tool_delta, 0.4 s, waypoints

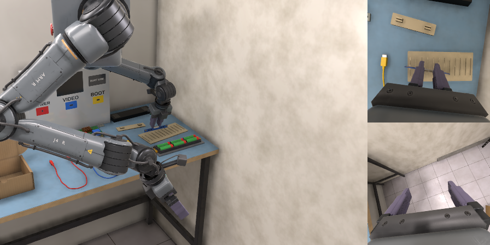R 20 766 993, 48 84 23, 39 3 -92, 94. L -78 903 1744, -20 92 33, 85 0 52, 25. Base. Camera 969, 3 45 89, 100 -6 0

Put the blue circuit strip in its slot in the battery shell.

R500500500500500500500 L421541470501500495495 B500500500
